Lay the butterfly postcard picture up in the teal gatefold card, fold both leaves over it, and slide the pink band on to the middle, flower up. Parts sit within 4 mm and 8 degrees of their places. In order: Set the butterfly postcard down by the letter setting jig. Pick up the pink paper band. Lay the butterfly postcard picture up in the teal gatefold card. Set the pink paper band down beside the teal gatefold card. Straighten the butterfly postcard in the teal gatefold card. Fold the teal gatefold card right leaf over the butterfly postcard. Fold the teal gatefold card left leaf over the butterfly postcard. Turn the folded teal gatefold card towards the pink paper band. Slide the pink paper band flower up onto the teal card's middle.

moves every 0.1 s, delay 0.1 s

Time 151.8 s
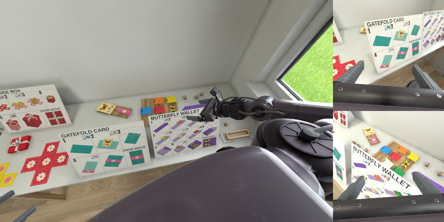C554 R528629349441566546559496581110e617541273 L369638254535550579592496462110e383538169

R476499492496498501500
R491499496
hold
hold
hold
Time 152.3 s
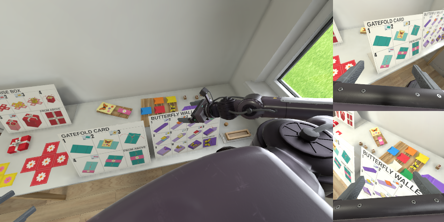C554 R520629346439567542557500582110e616543281 L369638254535550579592496462110e383538169

hold
hold
hold
R502499499
hold
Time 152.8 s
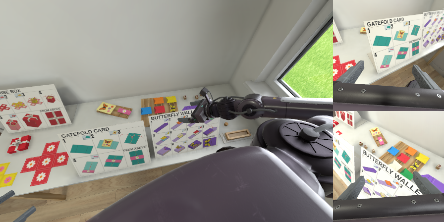C554 R520629346439567542557500582110e616543281 L369638254535550579592496462110e383538169

hold
hold
hold
B505502500
B513505500
B521508500
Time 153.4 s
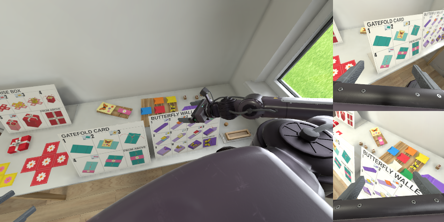C554 R520629346439567542557500582110e616543281 L369638254535550579592496462110e382538169

R497501502 B528511500
B536514500
B542517500
B547519500
B551520500
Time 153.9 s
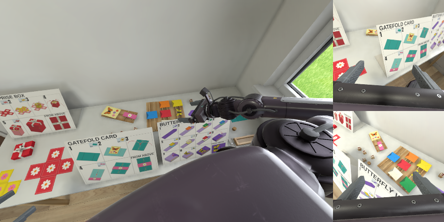C554 R519629346439567542557500582110e616543281 L369638254535550579592496462110e382538169

B553521500
B555521500
B555521500
B555521500
B552521500
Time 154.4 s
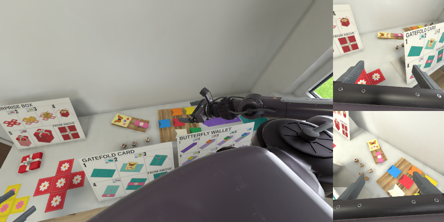C554 R520629346439567542557500582110e616543281 L369638254535550579592496462110e383538169

B549519500
B544517500
B538515500
B531513500
B524510500
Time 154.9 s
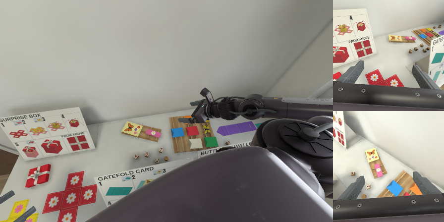C554 R520629346439567542557500582110e616543281 L370638254535550579592496462110e382538169

B516506500
B508503500
hold
hold
hold
